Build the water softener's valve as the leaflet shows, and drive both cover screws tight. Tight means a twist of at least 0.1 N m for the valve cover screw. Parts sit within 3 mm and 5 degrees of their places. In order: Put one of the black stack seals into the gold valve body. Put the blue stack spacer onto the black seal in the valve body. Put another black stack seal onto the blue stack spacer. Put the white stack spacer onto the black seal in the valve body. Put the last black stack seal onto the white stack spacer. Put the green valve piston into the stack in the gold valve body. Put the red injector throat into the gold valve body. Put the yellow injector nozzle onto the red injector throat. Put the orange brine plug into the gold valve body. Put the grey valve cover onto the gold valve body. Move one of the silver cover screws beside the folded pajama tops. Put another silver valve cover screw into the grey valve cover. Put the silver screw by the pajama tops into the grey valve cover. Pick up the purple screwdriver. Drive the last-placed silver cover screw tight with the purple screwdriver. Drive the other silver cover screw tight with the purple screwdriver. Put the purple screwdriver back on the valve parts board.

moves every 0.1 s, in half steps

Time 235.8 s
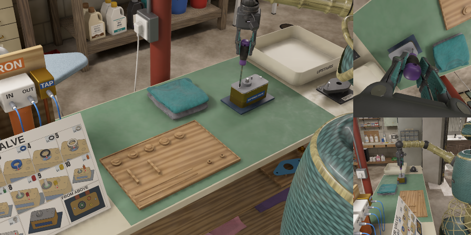C537 R561694617501600504403500523031e678655596

R498518502500604500500e496494500
R500518502500604500500
R500518502500608500500
R498518502500610500500
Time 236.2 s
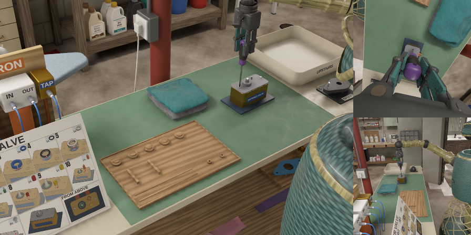C537 R561694617503600502438500579031e677652595

R498518502500610498500
R498518502500610498500e498494498
R500518502500610500500
R502518502500610500500
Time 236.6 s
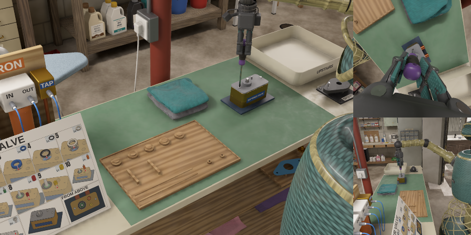C537 R561694618503600499524500597031e676649594

R502518502500610500500
R500518502498610500500
R500518502498610500500e504494496
R500518502498610500500
